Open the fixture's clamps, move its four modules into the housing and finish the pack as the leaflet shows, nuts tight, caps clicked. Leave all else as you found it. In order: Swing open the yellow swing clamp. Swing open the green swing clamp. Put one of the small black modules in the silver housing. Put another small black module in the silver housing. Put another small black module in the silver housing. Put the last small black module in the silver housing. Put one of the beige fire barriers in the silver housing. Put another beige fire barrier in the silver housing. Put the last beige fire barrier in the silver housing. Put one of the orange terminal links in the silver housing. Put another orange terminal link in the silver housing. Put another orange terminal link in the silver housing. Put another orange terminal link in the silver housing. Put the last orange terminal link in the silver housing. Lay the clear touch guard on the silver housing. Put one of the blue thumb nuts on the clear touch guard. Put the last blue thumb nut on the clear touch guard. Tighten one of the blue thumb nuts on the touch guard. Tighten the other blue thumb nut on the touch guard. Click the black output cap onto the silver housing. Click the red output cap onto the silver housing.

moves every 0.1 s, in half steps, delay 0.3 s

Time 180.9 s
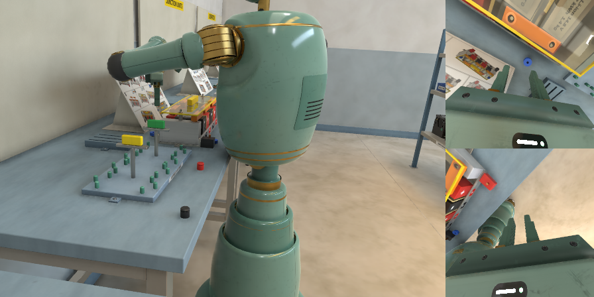C518 R540547674500600500563500578020e611505673 L437572601500600500507500400045e422530531

L494570479500516500500
L498562491498506501500
L500542497
L502518499501500502500
hold
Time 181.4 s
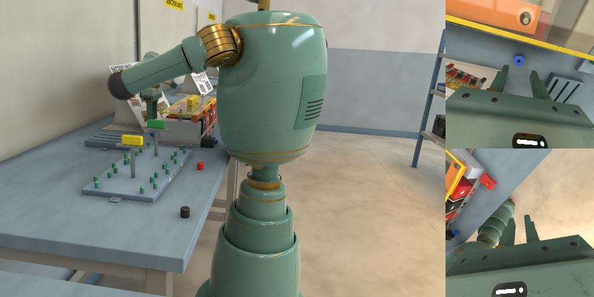C518 R540547674500600500563500578020e611505673 L434588594500600499485499401045e426543523

L500500500
hold
hold
L505512503
L507526505500500497500
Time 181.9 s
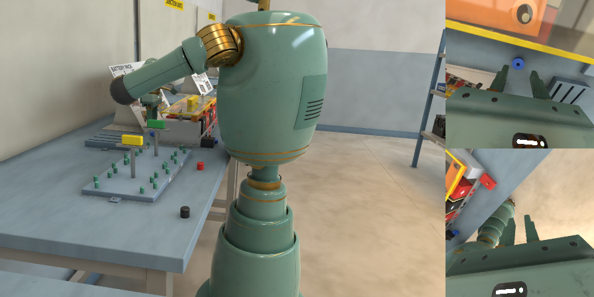C518 R540547674500600500563500578020e611505673 L434591594499600500484499401045e427545523

L504530505
L501526502
L502524499
L502522499
L500516500
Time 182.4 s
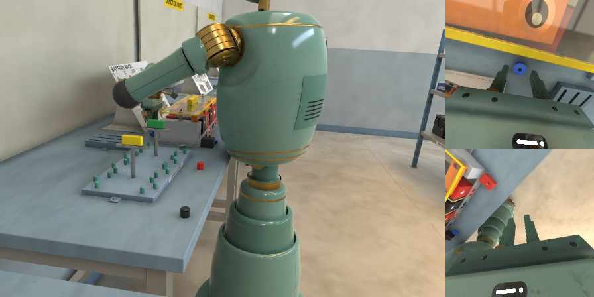C518 R540547674500600500563500578020e611505673 L435598595501600499484500401045e429549523

L500510500
hold
hold
L502498499501500502471
hold
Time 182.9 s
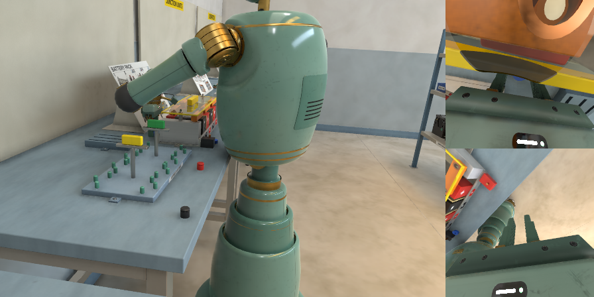C518 R540547674500600500563500578020e611505673 L435601595501600500485500401045e430551523

L500500500500500500500
hold
hold
hold
L500470497
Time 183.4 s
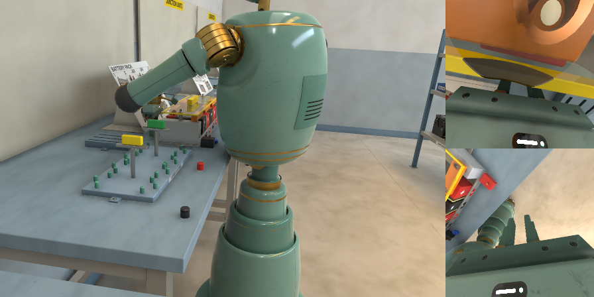C518 R540547674500600500563500578020e611505673 L435601595500600500484500401028e430551523

L500438497
L499410498
L500390500e468434511
L502380499
L502384499
L502406499
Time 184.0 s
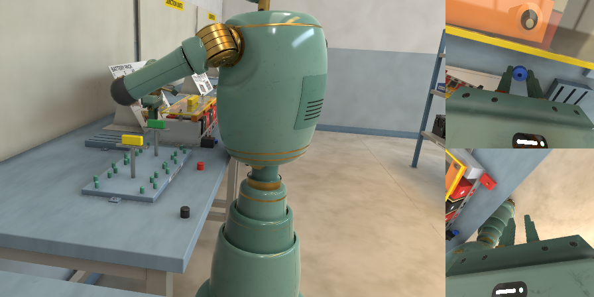C518 R540547674500600500563500578020e611505673 L435586595500600500485500401028e424540524

L500434500
L500464500
hold
hold
hold
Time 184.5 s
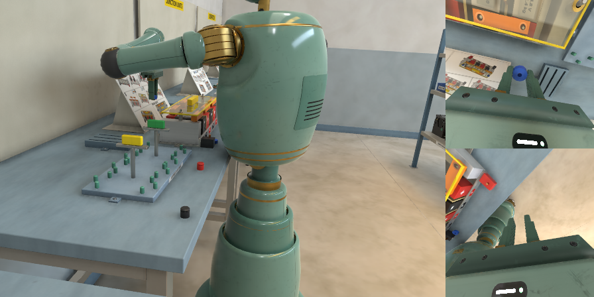C518 R540547674500600500563500578020e611505673 L435561595500600500485500401028e419523526

B498499503
B493496513
B486492528
B479487541
B474483553
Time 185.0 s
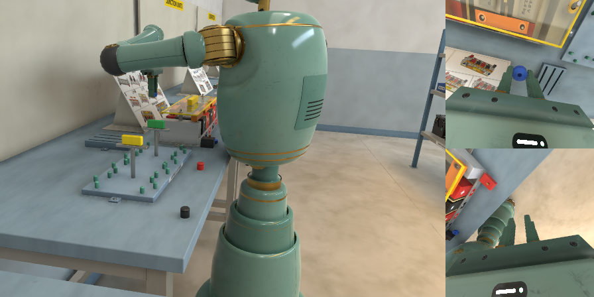C518 R539547674500600500561500579020e611505674 L436561593500600499486500401028e421523524

B470481562
B467479568
L502498499 B465477570
B465477570
B467479567
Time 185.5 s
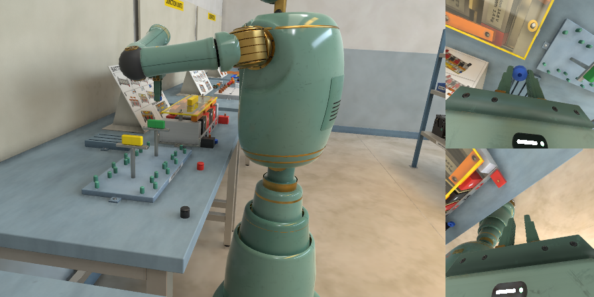C518 R531547669500600500544500590020e601505683 L447561568500600500507500400028e447523497

B470481560
B475484550
B481488538
B487493524
B494497511
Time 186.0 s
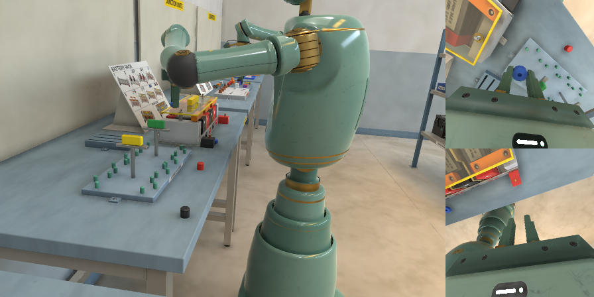C518 R523546661500600500521500598020e587505692 L466561543500600500531500405028e482523475

hold
hold
hold
hold
hold
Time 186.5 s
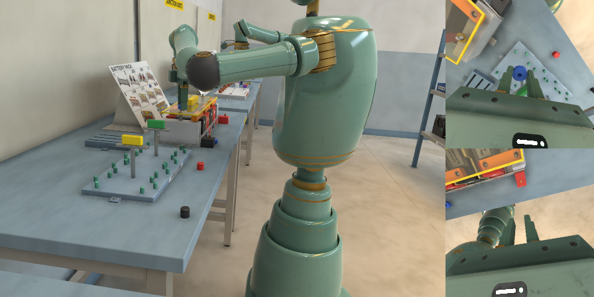C518 R522547659500600500517500599020e585505693 L470561539500600500535500406028e489523471

hold
L496498523
L494496550
L491494575
L486492594
